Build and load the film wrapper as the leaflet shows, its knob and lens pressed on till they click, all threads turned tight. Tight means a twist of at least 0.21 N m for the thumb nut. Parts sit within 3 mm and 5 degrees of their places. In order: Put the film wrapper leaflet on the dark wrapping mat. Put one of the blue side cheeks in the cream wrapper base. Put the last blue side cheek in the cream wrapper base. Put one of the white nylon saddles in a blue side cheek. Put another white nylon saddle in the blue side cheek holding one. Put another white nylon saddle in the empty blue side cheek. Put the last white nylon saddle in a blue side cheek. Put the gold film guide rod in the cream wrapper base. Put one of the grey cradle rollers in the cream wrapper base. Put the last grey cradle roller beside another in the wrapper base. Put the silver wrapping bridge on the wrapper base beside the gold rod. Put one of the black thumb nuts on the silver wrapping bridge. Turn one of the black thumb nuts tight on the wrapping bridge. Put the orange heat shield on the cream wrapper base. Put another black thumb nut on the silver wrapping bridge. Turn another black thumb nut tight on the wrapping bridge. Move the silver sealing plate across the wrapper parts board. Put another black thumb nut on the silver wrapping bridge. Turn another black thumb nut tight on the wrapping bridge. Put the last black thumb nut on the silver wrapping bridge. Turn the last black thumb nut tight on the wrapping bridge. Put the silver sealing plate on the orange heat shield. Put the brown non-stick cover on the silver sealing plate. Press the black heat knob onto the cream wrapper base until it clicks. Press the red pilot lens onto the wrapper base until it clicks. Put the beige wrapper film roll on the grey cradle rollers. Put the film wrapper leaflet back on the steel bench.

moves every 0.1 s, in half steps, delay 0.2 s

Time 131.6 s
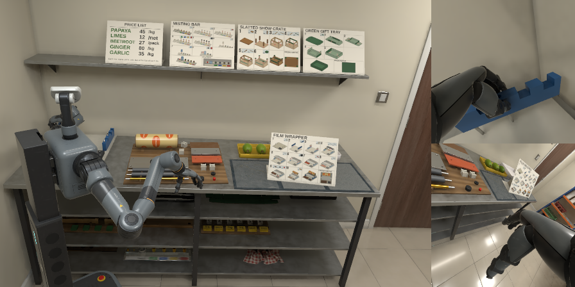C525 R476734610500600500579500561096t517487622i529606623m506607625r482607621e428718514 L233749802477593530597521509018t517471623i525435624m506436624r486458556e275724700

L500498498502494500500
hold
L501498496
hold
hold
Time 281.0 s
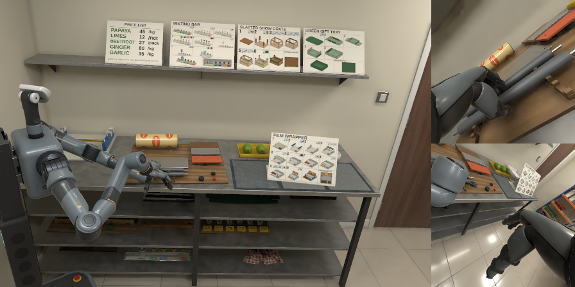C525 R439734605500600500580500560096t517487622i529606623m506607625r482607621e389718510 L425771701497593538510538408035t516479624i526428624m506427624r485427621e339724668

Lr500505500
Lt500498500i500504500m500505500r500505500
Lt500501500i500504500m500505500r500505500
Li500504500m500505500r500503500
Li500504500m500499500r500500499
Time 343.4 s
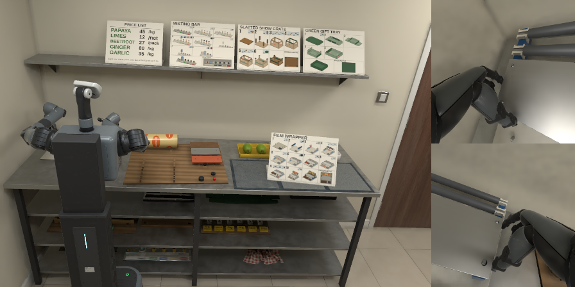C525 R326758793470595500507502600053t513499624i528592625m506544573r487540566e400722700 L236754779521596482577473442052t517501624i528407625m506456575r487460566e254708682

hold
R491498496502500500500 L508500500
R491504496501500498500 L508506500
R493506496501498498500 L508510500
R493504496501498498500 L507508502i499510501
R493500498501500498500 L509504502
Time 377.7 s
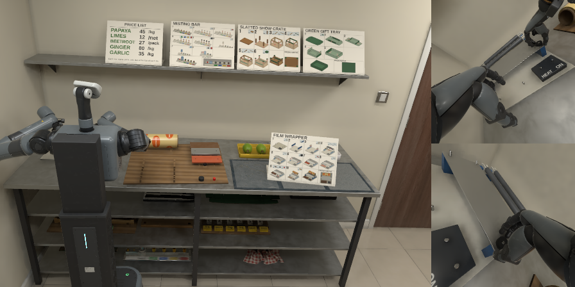C525 R319756780500600501444499583039t517519624i526574625m506574624r487540567e401721701 L270731728500600500508500400053t517501624i528407625m506456575r487460567e229711628

Rt500505500i500495500m500495500
Rt500505500i500495500m500495500
Rt500500499i500495500m500495500
Rt500499499i499495500m500495500
Rt500503499i500499500m500499500
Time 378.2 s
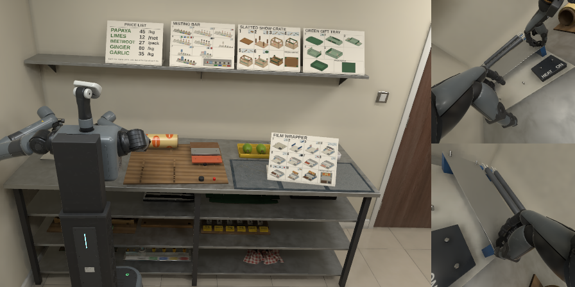C525 R320756780500600501444499583025t517525624i525566625m506566625r487540567e402721701 L270731728500600500508500400053t517501624i528407625m506456575r487460567e229711628

Rt501515497i500495498m500496498r500501498
Rt502526493i499491497m500491496r500500497
Rt503533489i499486495m500487494
Rt503531489r500500497
Rm500486494r500500497
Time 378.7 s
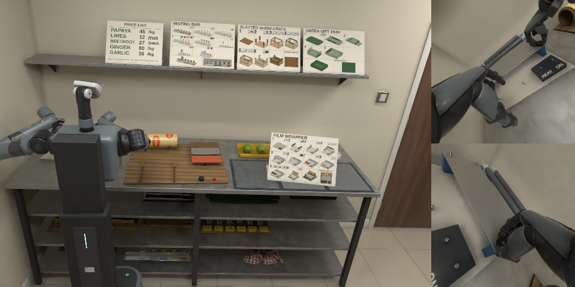C525 R320756780500600501444499583021t517527623i525564625m506565624r487540565e402721701 L270731728500600500508500400053t517501624i528407625m506456575r487460567e229711628

Ri499486495r500500497
Rr500500497
hold
Rr500500497
R500500502500510500500
R501500504500528500500e492498500
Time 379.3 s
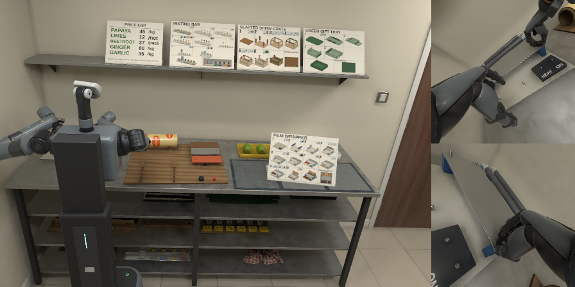C525 R319756780500600501444499583020t518528624i525564624m506565624r487540560e401721701 L270731728500600500508500400053t517501624i528407625m506456575r487460567e229711628

R501500504500542500500t502529489r500501499
R501500504502546500500
R503500503501548498500
R505500503500548498500t507529489i499489496r500501499
R507500504500538500500 L502500501
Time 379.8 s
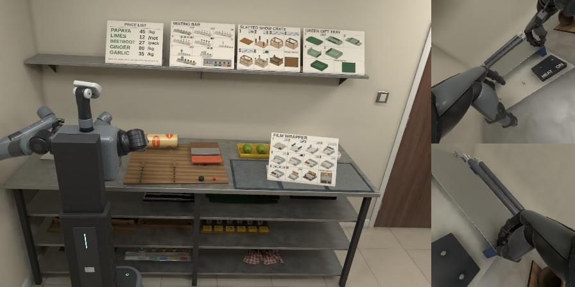C525 R319756780500600501467499595019t514528623i525562624m506565624r487541558e398721700 L270731727500600500508500400053t517501624i528407625m506456575r487460567e229711628

hold
R507500502500506500500
hold
Rt509529489m500484493r500501500
R507500502500512498500
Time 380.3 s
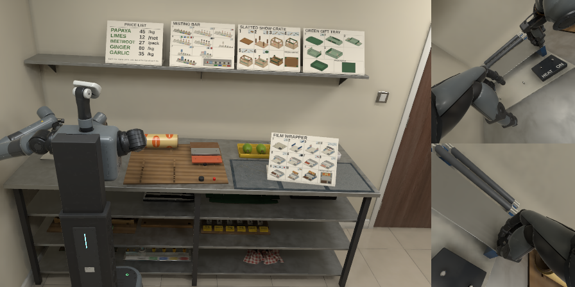C525 R319756780500600501492499600019t514528623i525562624m506566624r487542557e393721699 L270731728500600500509500400053t517501624i528407625m506456575r487460567e229711628

R507500502500530498500
R507500502500532498500
R507500502500520500500
hold
hold
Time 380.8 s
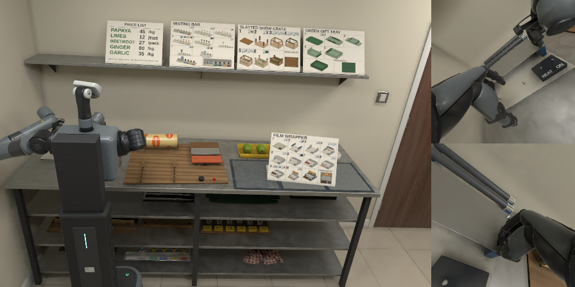C525 R319756780501600501507499600018t516529623i525562624m506566624r486543557e389719699 L270731728500600500508500400053t517501624i528407625m506456575r487460567e229711628

R506500501500518498500 L502498500
R506500501500536498500
R506500501500542498500e466470502
R506500501500542500500e470462505 L501500498
R508500500500528500500
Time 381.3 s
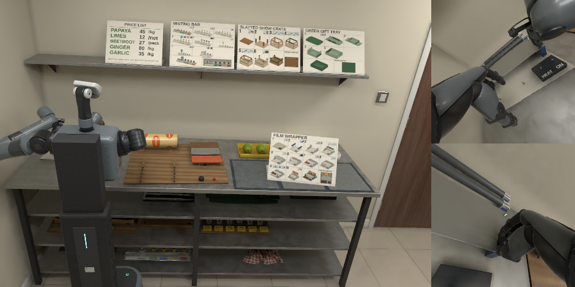C525 R319756780501600501522499598018t516529623i525561624m506566624r486543557e384718698 L270731728500600500508500400053t517501624i528407625m506456575r487460567e229711628

L504498499
hold
hold
R508500498500522498500t509528489e480478501
R508502498498538499500e457458494
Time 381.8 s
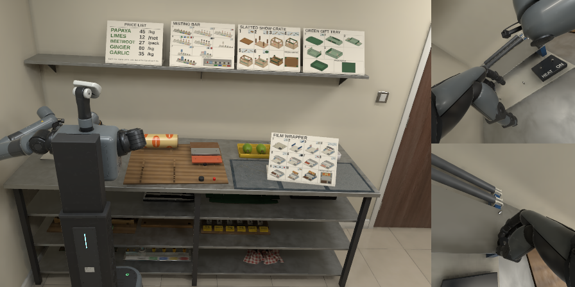C525 R319756781501600501539499592018t515529623i525561623m506566624r486543557e380713699 L270731728500600500508500400053t517501624i528407625m506456575r487460567e229711628

R508500498498530499500
hold
Ri499491497m500482492
hold
R507500496500504500500t507521493i499493498m500486494
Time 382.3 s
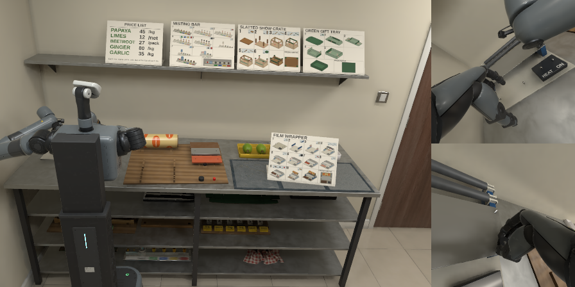C525 R319756781502600500555499584018t516529623i525561623m506567625r486543557e373707698 L270731728500600500508500400053t517501624i528407625m506456575r487460567e229711628

Rt502507498i500497499m500495498
Rt499500500i500501500m500501500
Rt500499500m500501500
Rt500499500i500502500m500502500
Rt500498500i500502500m500502500
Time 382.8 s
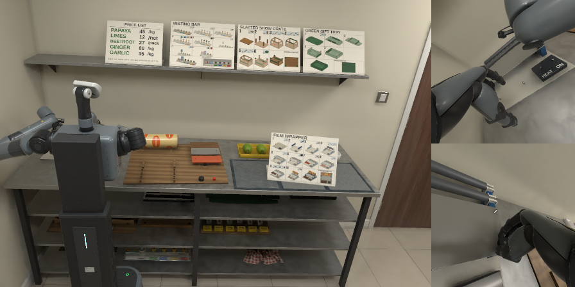C525 R319756781501600501555498583020t516528623i525562624m506568625r486543557e373707698 L270731728500600500508500400053t517501624i528407625m506456575r487460567e229711628

Rt500494500i501506500m500505500r500499502
R504502499t500491500i501510500m500506500r500499505
Rt501493500i501511500m500503500r500498506
Ri501506501m500501500r500498506
Rt501499500i500501501r500499505
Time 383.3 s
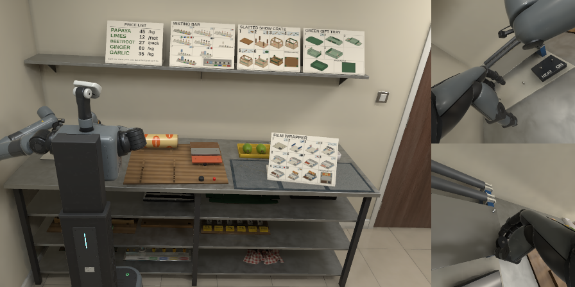C525 R320756781502600501556499583032t516522623i526569624m506573625r487542559e373707698 L270731728500600500508500400053t517501624i528407625m506456575r487460567e229711628

Rt500501500
Rr500500502
hold
Rr500500501
R500500500
R500488500
R500476500e513484513
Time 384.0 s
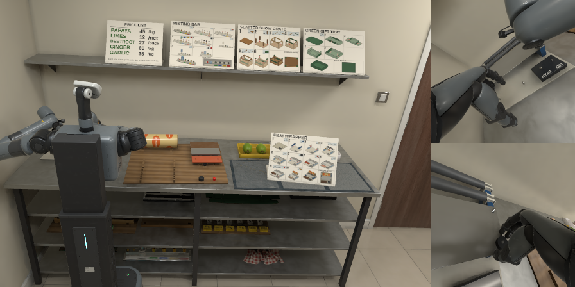C525 R320756781502600501556499583038t517519623i526574625m506574625r487540566e373707698 L270731728500600500508500400053t517501624i528407625m506456575r487460567e229711628

R500462500e517474519
R500458500e514470515
R500466498
R500476500
R500488500
